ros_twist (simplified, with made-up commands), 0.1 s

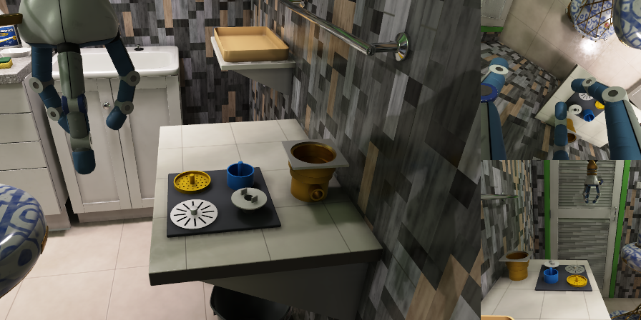R 386 -173 353, 0 0 -100, 0 100 0, 72, tips 0 -82 147, 21 12 147, -21 12 147. Base. Camera 450 -579 528, 21 84 -50, 97 -24 1

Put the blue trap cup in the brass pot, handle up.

twist: {linear: {x: 0.000, y: 0.000, z: 0.000}, angular: {x: 0.00, y: 0.00, z: 0.00}}
gripper: {position: 0.071}
thumb: {thumb_x: 0.000, thumb_y: 0.000, thumb_z: 0.000}
index: {index_x: 0.000, index_y: 0.000, index_z: 0.000}
middle: {middle_x: 0.000, middle_y: 0.000, middle_z: 0.000}
cmd_vel: {linear: {x: 0.037, y: 0.011}, angular: {z: 0.00}}
